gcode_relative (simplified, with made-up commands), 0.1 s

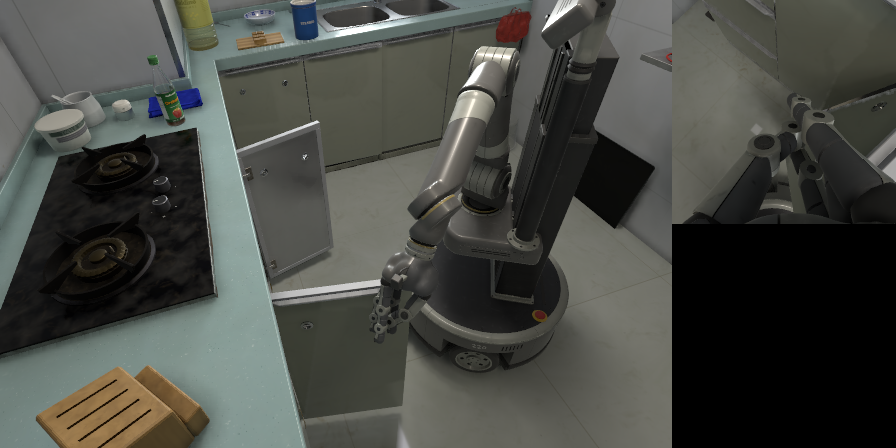R 249 609 715, 19 49 -85, 93 -36 0, 0, tips 0 28 168, 30 13 190, 0 41 190, -30 11 189. Base. Camera 184 1097 1480, 24 -69 -68, -96 -26 -8

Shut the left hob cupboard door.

G91 G1 X4.9 Y-24.2 Z0.1 A0.1 B0.2 C-1.3 S0.0
M100 (thumb) 0.0 2.6 -2.4
